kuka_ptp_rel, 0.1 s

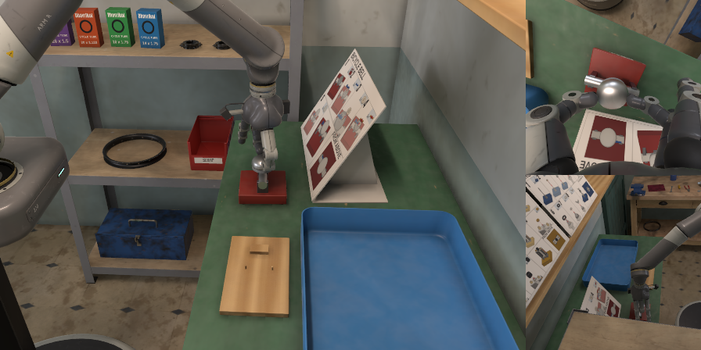R joints -35 39 -7 92 -9 58 -95, 581 293 919, 0 0 -100, -25 97 0, 45, tips 0 -37 159, 30 111 168, 0 31 160, -30 112 167. Torso joints 761. Camera 590 -734 1517, -1 85 -53, 100 1 0

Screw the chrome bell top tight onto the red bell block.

PTP_REL {A1 -2.04, A2 0.35, A3 -2.79, A4 -0.13, A5 2.13, A6 0.39, A7 11.01}
GRIP(30.3)
SET_middle({middle_x 0.0, middle_y -1.0, middle_z 0.0})
SET_ring({ring_x 0.0, ring_y -1.1, ring_z 1.3})
